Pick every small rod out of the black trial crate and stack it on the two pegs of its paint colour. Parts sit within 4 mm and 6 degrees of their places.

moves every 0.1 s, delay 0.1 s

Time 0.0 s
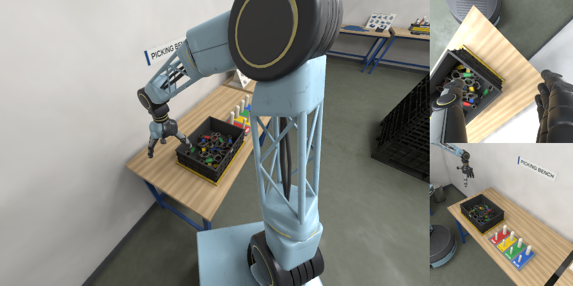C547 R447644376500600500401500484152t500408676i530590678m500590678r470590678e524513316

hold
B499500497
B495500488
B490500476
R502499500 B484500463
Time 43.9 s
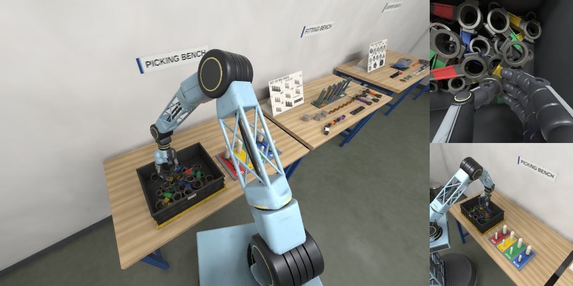C547 R433697374495596472411483457002t500487675i530504675m500512678r470510677e508547357

Rt500517492i500498499m500486495r500491497
Rt500519490i500497498m500485493r500490495
Rt500522489i500496498m500483493r500489495
Rt500523488i500496498m500482492r500488495
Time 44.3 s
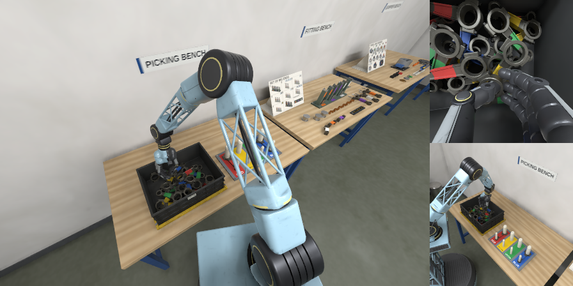C547 R433697374495596472412483457002t500488675i530501674m500512678r470510677e508547357

R501497500
R501489500
R501481498501500500500
R502479490502495502500
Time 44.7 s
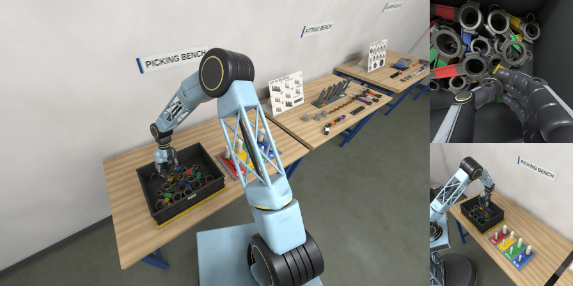C547 R433695374495596472412483456002t500488675i530498672m500513678r470510677e509547357

R505481481504490503500e506478481
R507488473505485504500
R508496469505484504500
R508502473503487503500
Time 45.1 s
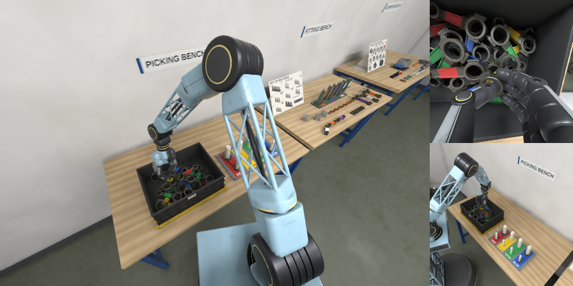C547 R435689366494597477421481441001t500489675i530498672m500513678r470508677e512539351

R507505479502491501500t500517492m500485494r500493497
R504504488t500506497m500495498r500498499
R501501495t500499500m500501500r500500499
R500499499i500501500r500500499
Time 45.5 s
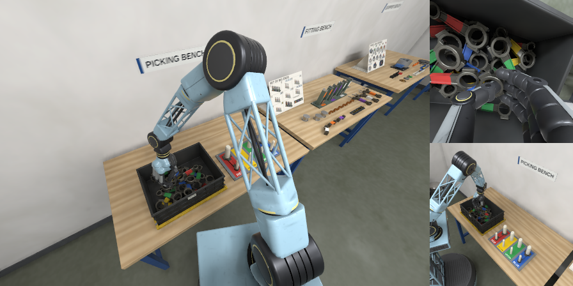C547 R437691359494598479429481432003t500488675i530498672m500514678r470509677e513536348

Ri500502500
Rt500499499m500501499r500501500
Rt500495500i500509502m500504500r500506501
Rt500490500i500516504m500507500r500510501
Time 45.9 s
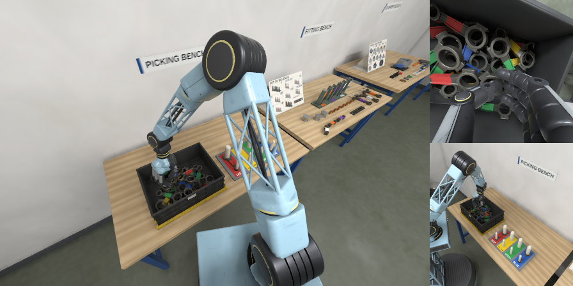C547 R437691358494598479428481433005t500486675i530500672m500515678r470509676e513536348

Rt500490501i500516504m500505500r500510501
Rt500495501i500512503r500507501
Ri500507502
hold
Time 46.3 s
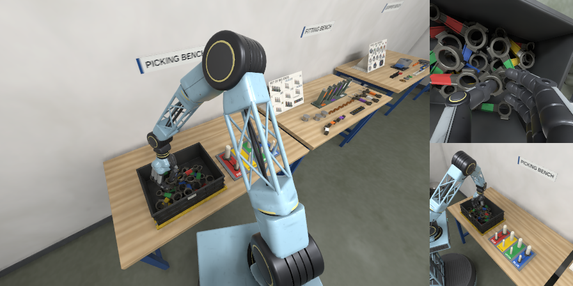C547 R437691358494597478428481433019t500478676i530517677m500520678r470519678e512536348

Ri500502501
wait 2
R500490500i500501500
R500479500
R501466501500502500500
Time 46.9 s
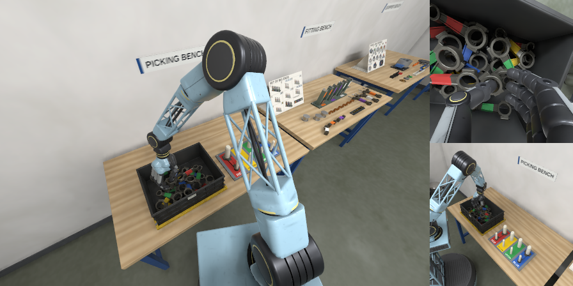C547 R437690358494597478428481433019t500478676i530520678m500520678r470520678e513535347

R502460502500506499500t500498500i500502500m500502500r500502500
R504467508501519497500t500495500i500505500m500505500r500505500
R507480514501532495500t500491500i500508500m500508500r500509500
R508493518501538493500t500489500i500510500m500510500r500511500
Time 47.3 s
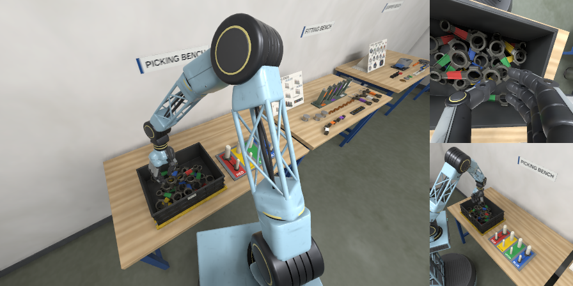C547 R437676360493598480421483442023t500476676i530522678m500522678r470522678e518527339

R508498519500540493500t500488500i500511500m500511500r500511500
R508500520499540493500t500488500i500512500m500512500r500511500
R509501521499538493500t500488500i500512500m500512500r500511500
R510503522499531495500r500508500
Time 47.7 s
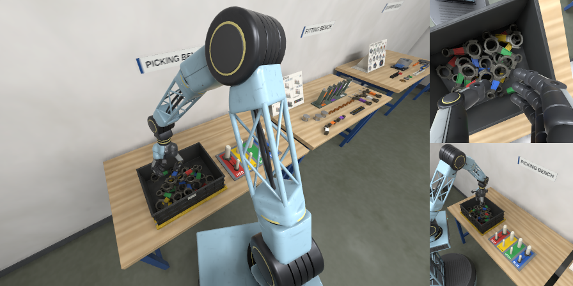C547 R441674368493598484401492494048t500463676i530535678m500535678r470535678e515524333

R509505519499523496500r500505500
R506503513499512498500
R502501505500504499500
hold
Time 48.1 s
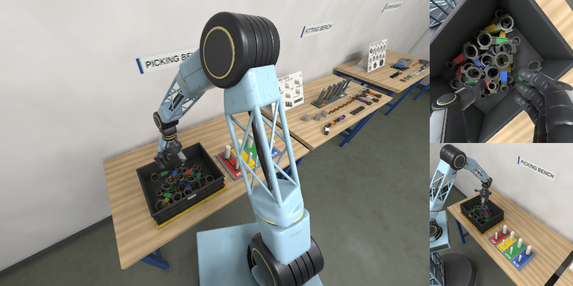C547 R444675375494599484404498528064t500456676i530542678m500543678r470542678e512526334

hold
hold
R499507501500499501500t500502500i500498500m500498500r500498500
R498513502499497501500t500506500i500495500m500495500r500495500
